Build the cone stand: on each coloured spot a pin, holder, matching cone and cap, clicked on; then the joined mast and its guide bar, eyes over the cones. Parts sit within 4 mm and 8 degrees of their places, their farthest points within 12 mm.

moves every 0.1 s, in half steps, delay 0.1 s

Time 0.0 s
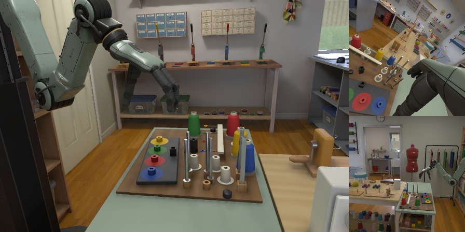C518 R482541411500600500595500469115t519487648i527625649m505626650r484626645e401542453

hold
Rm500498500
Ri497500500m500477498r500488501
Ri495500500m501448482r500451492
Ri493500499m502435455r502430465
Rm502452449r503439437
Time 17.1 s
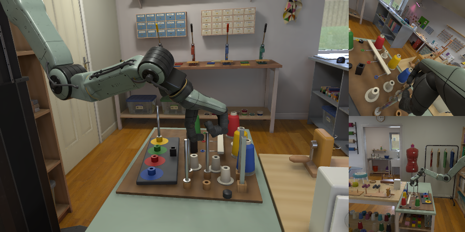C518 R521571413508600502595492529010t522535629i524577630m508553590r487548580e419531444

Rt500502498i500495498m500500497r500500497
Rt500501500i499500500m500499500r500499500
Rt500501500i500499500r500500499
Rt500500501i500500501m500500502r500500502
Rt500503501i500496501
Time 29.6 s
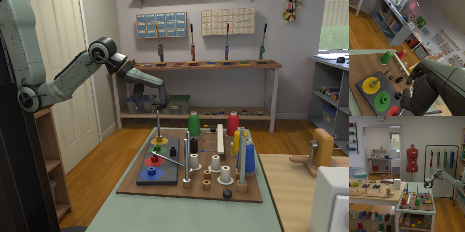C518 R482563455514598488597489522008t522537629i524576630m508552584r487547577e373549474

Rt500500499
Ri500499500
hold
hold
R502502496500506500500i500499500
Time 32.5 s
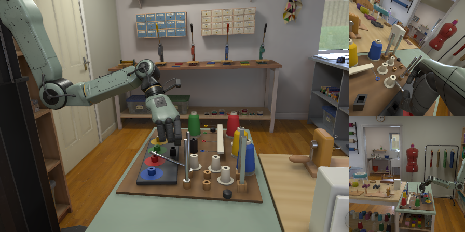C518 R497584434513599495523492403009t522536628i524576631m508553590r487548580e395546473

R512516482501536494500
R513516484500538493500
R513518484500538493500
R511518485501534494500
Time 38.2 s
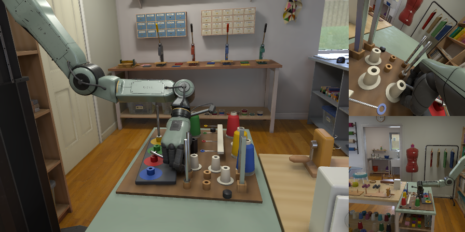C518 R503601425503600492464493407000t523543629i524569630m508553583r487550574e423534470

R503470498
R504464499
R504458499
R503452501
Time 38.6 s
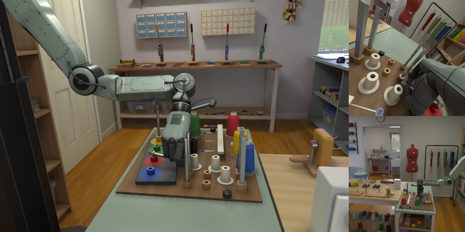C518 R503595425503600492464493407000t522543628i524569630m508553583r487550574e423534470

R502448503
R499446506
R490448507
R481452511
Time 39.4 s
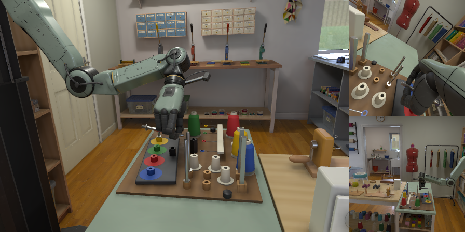C518 R498574428504600492464494407000t522543628i524569630m508552582r487550574e419536471

R469478512t500503499i500497499
R483492504
Ri500498499
hold
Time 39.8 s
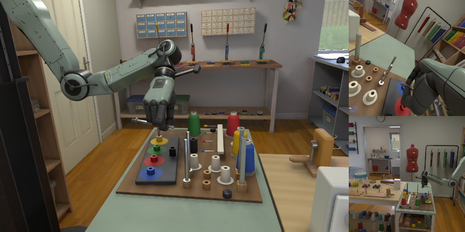C518 R491569431504600492464493407000t522543628i524568631m508553581r487550572e414539472

Rt501502499m500500501r500500501
hold
R501500502
R504498502498498497500
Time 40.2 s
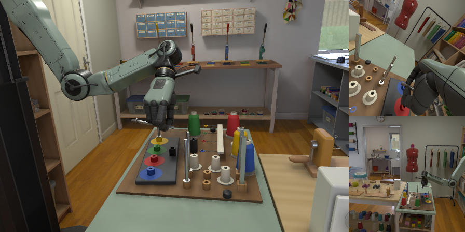C518 R491569431503600492464493407000t522543628i524569631m508552581r487549572e414539472

R506496505495496489500
R511496509494492480500
R515496514494490473500
R516496516493490468500
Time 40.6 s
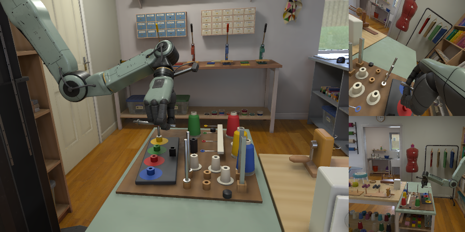C518 R493569432511599489467493406000t523543628i524569631m508552581r487550573e411540473

R517496515492490467500
R519496514491490465500
R520496515492490464500
R517496515493490466500
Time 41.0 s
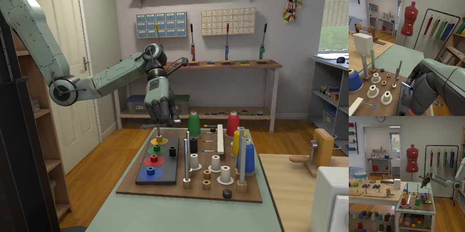C518 R498567435536592486473496404000t523543628i524569631m508552581r487550573e401544475

R517496515493490466500
R519496514495488465500
R521498512497488463500
R521498512497490463500t500503499i500497499
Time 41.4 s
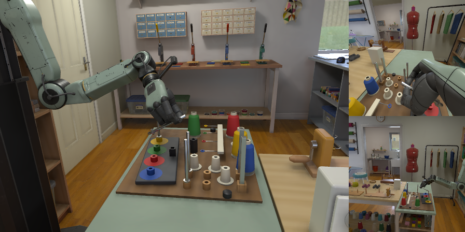C518 R504566438560579486480498402000t523543628i524569631m508552581r487550573e389547476

R519498514495490465500m500500499r500500499
R519498514498490465500
R521500512498488465500
R522498511498488465500
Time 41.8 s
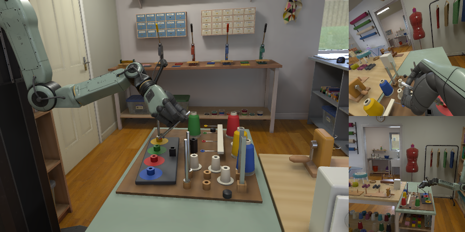C518 R509565442579560491487501401000t522543628i524568631m508552581r487550572e380548476

R521502512501490466500
R520504511502492467500
R516510509501492473500
R510520508499494481500
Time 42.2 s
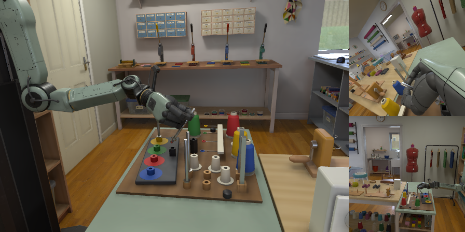C518 R514564445592538497496504400000t522543628i524568631m508552581r487550572e375549476

R505526504500496490500
R503520501t501502499i500498499
R499512498m500500501r500500501
hold
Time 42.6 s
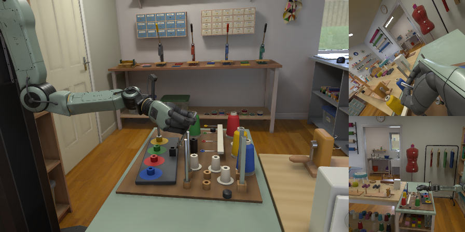C518 R516568446596529501500504400000t522543628i524568631m508552581r487550572e375549475

R500502500
hold
hold
hold
hold
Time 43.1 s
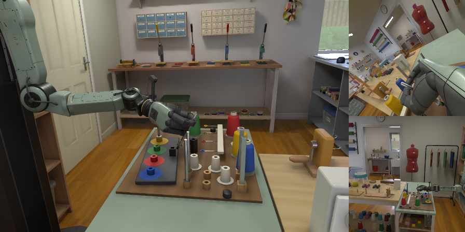C518 R516569446596529501499504400000t522543628i524568631m508552581r487550573e375549475

hold
R492498498499502503500
R482496498499502506500
R477492499498500511500
R474492498498500518500
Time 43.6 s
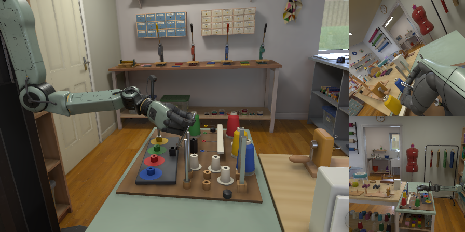C518 R514568446595531500498504400000t522543628i524568631m508552581r487550573e373549475

R473490496498500526500
R476490497498500533500
R477492499498500536500
R481494501498500536500
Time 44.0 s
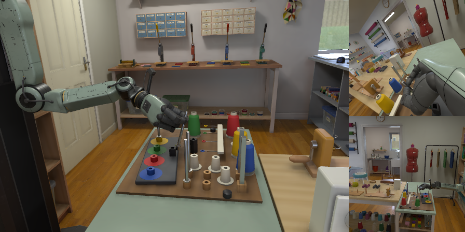C518 R508567445588548499498502400000t523543628i524568631m508552581r487550573e371549475

R486496500497500534500
R487496499499500530500
R490498500499500523500
R494498499499500516500
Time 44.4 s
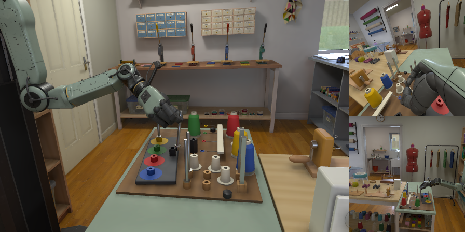C518 R504567445573568498498499400000t523543628i524568631m508552581r487550573e375549476

R496500501500500510500
R497500499
hold
hold
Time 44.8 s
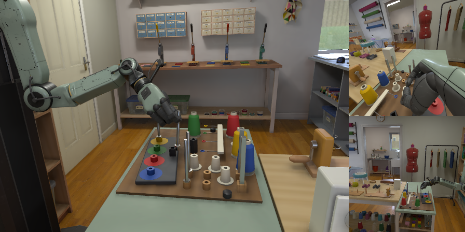C518 R503567445567574497498498400000t523543628i524568631m508552581r487550573e378549476

hold
R497498499500500507500
R496498501499500513500
R494496499498500521500
R492498498499500530500
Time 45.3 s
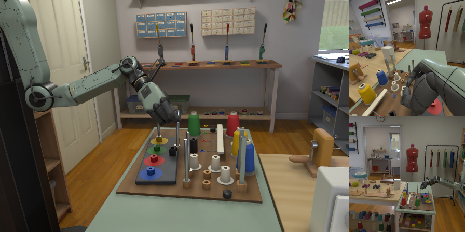C518 R502567445564577497498498400000t523543628i524568631m508552581r487550573e379548476

R492498498499500534500
R492498498498500536500
R490498500496500537500
R490498500498500536500
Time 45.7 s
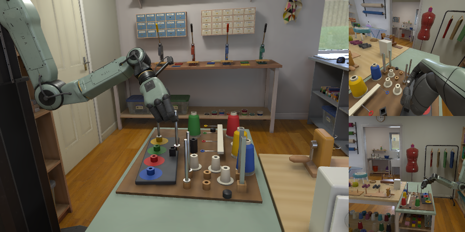C518 R499567444544590495499495400000t523543628i524568631m508552581r487550573e389547476

R490498500498500533500
R493498500499500530500
R496500501499500523500
R497500499499500516500
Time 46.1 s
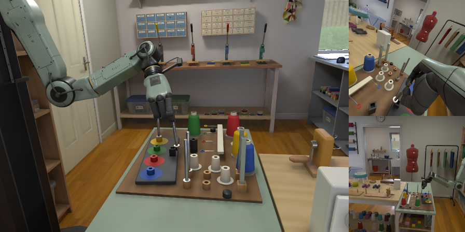C518 R496567444520598493501493400000t523543628i524568631m508552581r487550573e399545476

R497500499
R497500499501500504500
hold
hold
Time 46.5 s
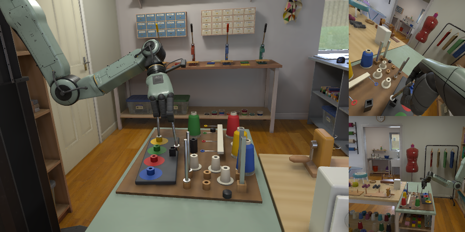C518 R495567444513599493501492400000t523543628i524568631m508552581r487550573e402544476

hold
R500482500
R498466501500498500500
R493464505498488501500
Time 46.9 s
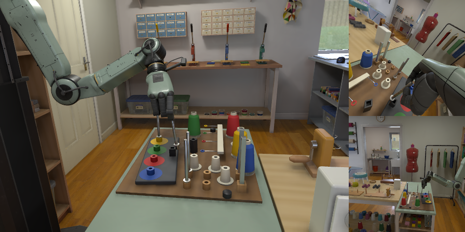C518 R495565444513599493501493400000t523543628i524568631m508552581r487550573e403543476

R488474508499476503500
R485486513499468503500
R482496512498464504500
R482502512498462504500t500503499i500497498r500500499
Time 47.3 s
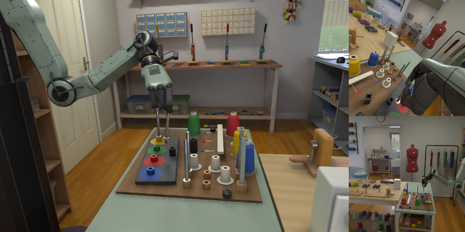C518 R492560446512599494521492402000t523543628i524568631m508552581r487550573e399545476

R482504512498464504500i501496498m500501499
R482504512499464503500t501504499m500501497r500501498
R482502512499464503500i501496498r500501497
R482502512497464502500t501505498i501495497m500500497
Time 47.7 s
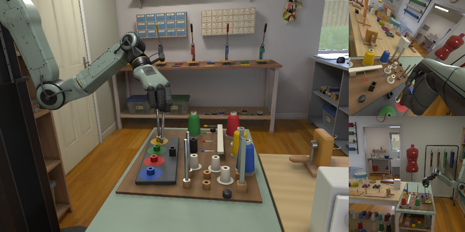C518 R488561449510599496547492412000t523543629i525568630m509553580r487550571e389547476

R483502514497464502500m500500497r499501497
R481504515497464502500
R482504512497464502500
R484504511498468501500
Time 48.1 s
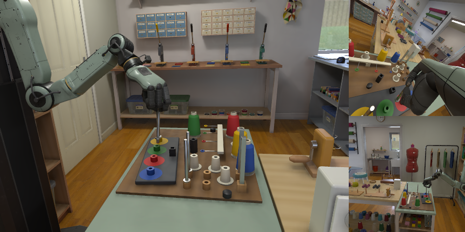C518 R484561452509599496570490429000t523544628i525568630m509553576r486551568e380548475

R485506510498472501500
R488512508498478501500
R495514506500486500500
R497514502500492500500t500503499i500497499
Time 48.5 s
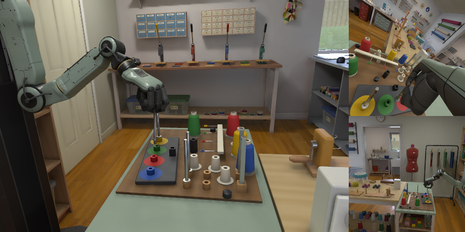C518 R481563454509599496582490444000t523544628i525568630m509553576r486551568e373549475

R500508500t500502499i500498499m500500502r500500502
R500504500m500500503r501499503
Rm500500504r501499504
hold
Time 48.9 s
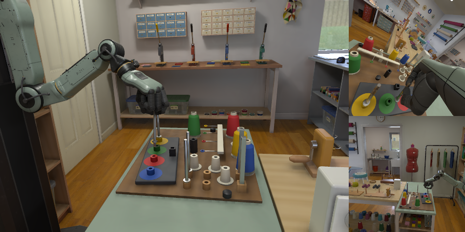C518 R481565454509599496584490446000t523543629i524568630m509553578r486551570e371549475

hold
Rm500499502
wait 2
R500500500506500498500
R500500500511500498500
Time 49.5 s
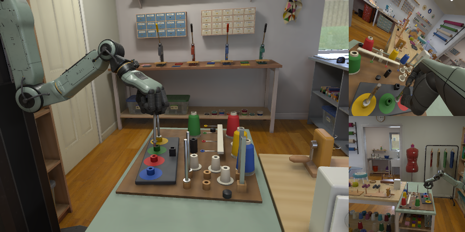C518 R481565454510599497584490446000t523543628i524568630m509552582r487550572e371549475

R500502500515500494500
R500502500519500492500
R498500501515500494500
R498500501509500496500
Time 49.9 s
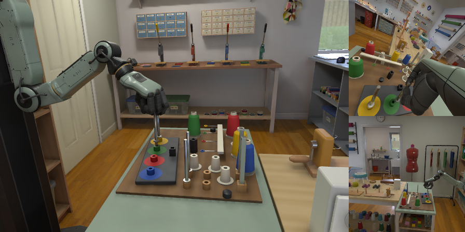C518 R481565454513599509583494445000t523543628i524568630m509552582r487550572e370549476

R500500500506500498500
hold
R502500499502500499500
hold
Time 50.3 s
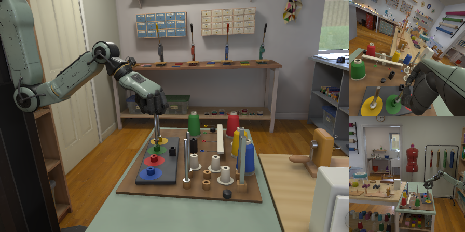C518 R481565455515598513583495445000t523543628i524568630m509552582r487550572e369549476

hold
hold
hold
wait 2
R498502501502500499500
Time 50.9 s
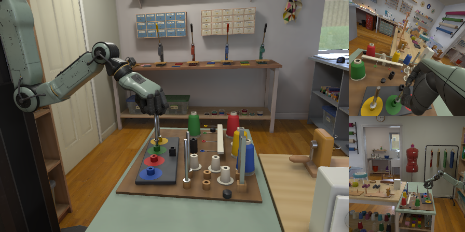C518 R481565455515598513583495445000t523543628i524568630m509552582r487550572e369549476

R497506502
R497506502502500499500
R498506501
R500510500
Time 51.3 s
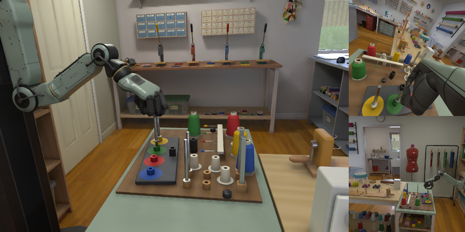C518 R481566455516598514583495445000t523543628i524568630m509552582r487550572e368549476

R500514500
R500512500
R499510498
hold
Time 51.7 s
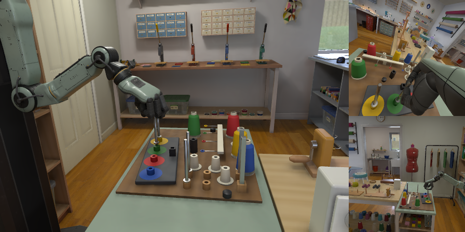C518 R481568455516598514583495445000t523544628i525568630m509552582r487550572e367549476

R500506500t501503499i501497499m500501499
Rt501504499i501496499m500501498r500500499
Rm500501497r499501498
Rt500503499i500497499m500500498
Rt500501500i500499500m500500501r500500501
